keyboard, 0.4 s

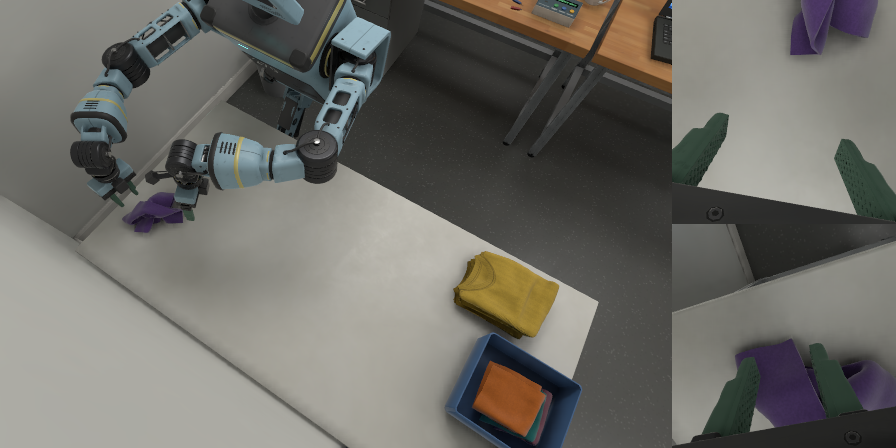R -627 1031 555, -4 100 -5, 59 7 80, 42. L -389 954 500, -20 98 -1, 7 3 100, 89. Base. Camera 1898, 1 91 41, 100 -1 0

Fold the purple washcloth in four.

R> d1 f8 s4 q2
